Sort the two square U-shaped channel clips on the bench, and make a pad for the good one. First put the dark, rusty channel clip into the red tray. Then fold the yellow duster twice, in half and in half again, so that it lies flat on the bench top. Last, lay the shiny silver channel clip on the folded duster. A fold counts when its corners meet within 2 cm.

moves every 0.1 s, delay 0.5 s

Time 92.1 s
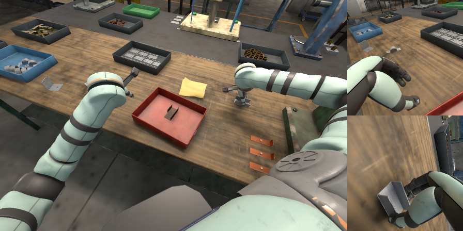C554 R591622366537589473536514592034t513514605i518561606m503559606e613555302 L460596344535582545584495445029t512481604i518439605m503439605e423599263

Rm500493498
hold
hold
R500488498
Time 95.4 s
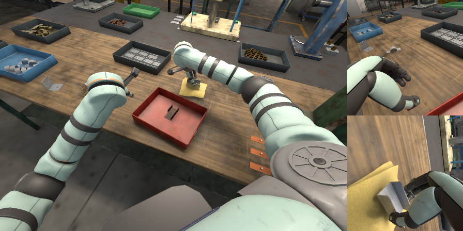C554 R530616389541589481516514598031t513516604i518560605m503559605e568573328 L460596344535582545584495445029t512481604i518439605m503439605e424599263

Rt500499500i500501500m500501500
R499498499t500499500i500501500
Rt500499500i500502500m500502500
Rt500498500i500502500m500503500
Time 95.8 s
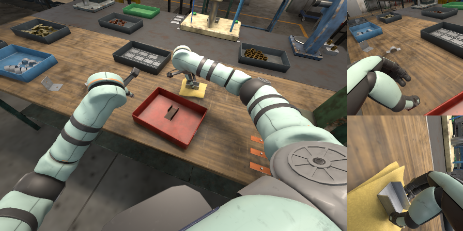C554 R530620389541589481516514598031t513516604i518560605m503559605e567575328 L460596344535582545584494445029t512481604i518439605m503439605e424599263

Rt500495500i500506500m500507500
Rt500495500i500507500m500508500
R500498498t500497500
hold
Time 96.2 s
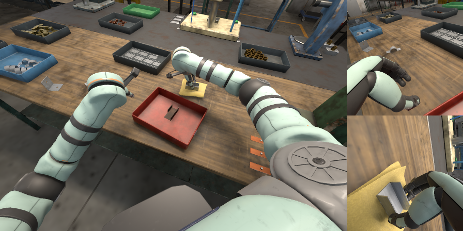C554 R530620389541589481516514598035t513513605i518562605m503561606e567575328 L460596344535582545584495445029t512481604i518439605m503439605e424599263

hold
hold
R496490500
R492481502
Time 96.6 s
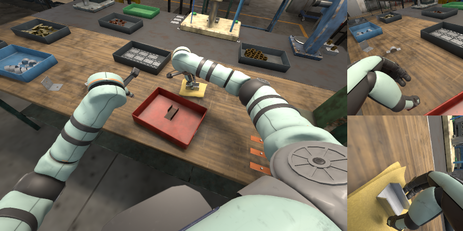C554 R530620389541589481516514598047t513509605i518568605m503569606e567575328 L460596344535582545584495445029t512481604i518439605m503439605e424599263

R493473501
R498469498
R512470490
R526472483
R534475479
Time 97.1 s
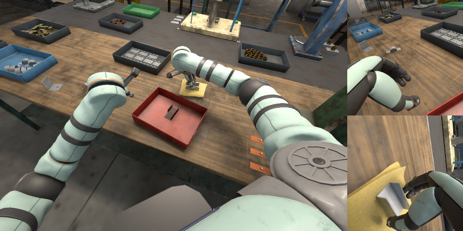C554 R528618390541589481516514598048t513509605i518569605m503570606e565574329 L460596344535582545584495445029t512481604i518439605m503439605e423599263

R537476478
R537477478
R535478478
R531481480
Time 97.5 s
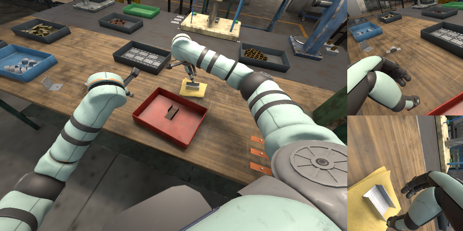C554 R531606388541589481516513598048t513509605i518569605m503570606e573568328 L460596344535582545584494445029t512481604i518439605m503439605e424599263

R526484484
R515490491
hold
hold
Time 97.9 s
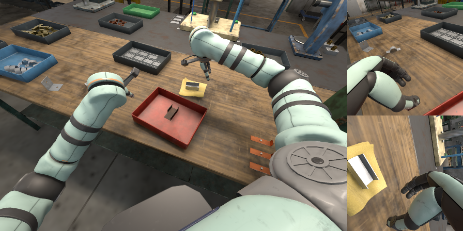C554 R547597379541589482515513598048t513509605i518569605m503570606e590561322 L460596344535582545584495445029t512481604i518439605m503439605e423599263

hold
R499498498
hold
hold
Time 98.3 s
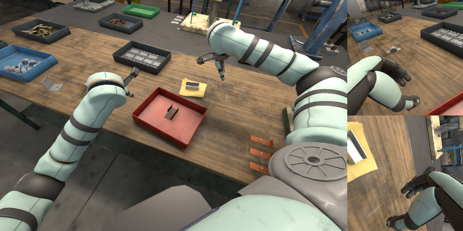C554 R556592374541589481516513598048t513509605i518569605m503570606e596556319 L460596344535582545584495445029t512481604i518439605m503439605e423599263

hold
hold
hold
hold
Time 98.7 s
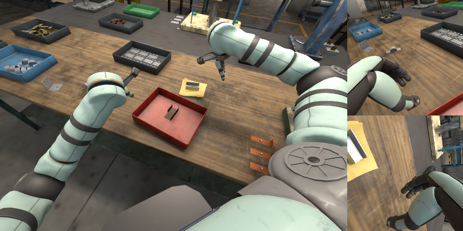C554 R556592374541589481516514598048t513509605i518569605m503570606e596556318 L460596344535582545584494445029t512481604i518439605m503439605e423599263

hold
hold
hold
hold
